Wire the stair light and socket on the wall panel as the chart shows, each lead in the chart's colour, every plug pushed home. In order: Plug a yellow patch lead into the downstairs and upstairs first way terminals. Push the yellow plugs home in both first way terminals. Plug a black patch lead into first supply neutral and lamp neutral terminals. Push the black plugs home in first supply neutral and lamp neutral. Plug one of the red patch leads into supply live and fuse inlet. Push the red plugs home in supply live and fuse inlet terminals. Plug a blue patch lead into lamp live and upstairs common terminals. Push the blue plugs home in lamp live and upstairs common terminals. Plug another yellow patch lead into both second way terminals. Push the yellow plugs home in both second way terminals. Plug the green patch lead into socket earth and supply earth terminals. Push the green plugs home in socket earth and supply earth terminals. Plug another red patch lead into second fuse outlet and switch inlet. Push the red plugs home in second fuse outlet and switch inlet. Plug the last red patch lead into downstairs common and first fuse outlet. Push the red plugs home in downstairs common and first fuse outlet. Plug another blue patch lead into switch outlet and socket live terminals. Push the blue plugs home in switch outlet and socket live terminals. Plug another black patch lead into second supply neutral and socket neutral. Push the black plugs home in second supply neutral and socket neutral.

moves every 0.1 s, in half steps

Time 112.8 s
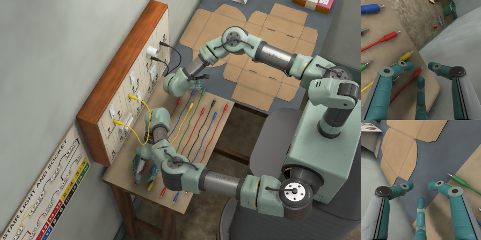C560 R509901529530569566472572437037t500474646i522513647m477513647e547821512 L459903416473570434472428436035t500526647i522487647m478487647e495836392

hold
R501496498
hold
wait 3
R504496501 L504494501
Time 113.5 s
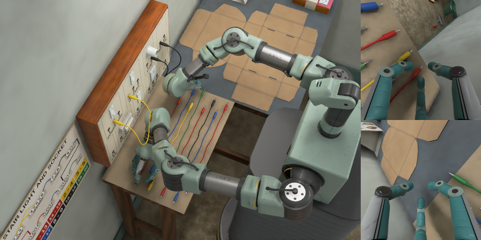C560 R508901530529569566472572437037t500474646i522513647m477513647e547821511 L459903416472570434472428436035t500526647i522487647m478487647e495836392

hold
hold
hold
L501500498t500496500i496502500m504502500
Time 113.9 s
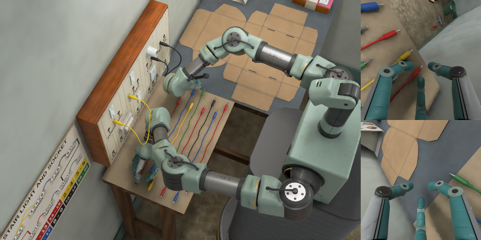C560 R509901530529569566472572437037t500474646i522513647m477513647e547821511 L459903416472570434472428436035t500526647i522487647m478487647e495836392

L496504499t500495500m505503500
L492510499t500495500i496502500
L488514502t500499500i499501500
L488516502t500494497i492505496m508505496
